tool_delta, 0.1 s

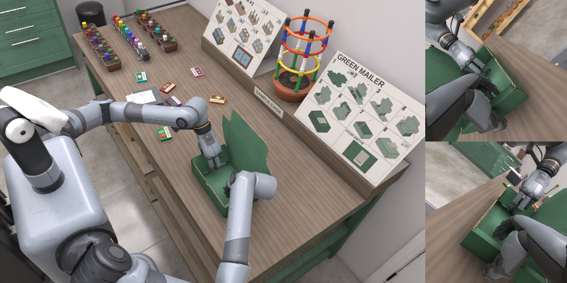R 103 998 593, 4 100 -5, -52 6 85, 65, tips 17 4 123, 27 83 125, 6 87 124, -13 40 65. L 4 974 755, 3 98 19, -54 -14 83, 52, tips 17 -15 124, 27 -85 125, 6 -83 124, -13 -40 67. Base. Camera 1819, 2 75 66, 100 -2 0

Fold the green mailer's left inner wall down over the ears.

R501500510503501500501t500501500i500502500m500501500r500500500 L500505506501488498497t500497500i500501500m500500501r500500500 B500500500
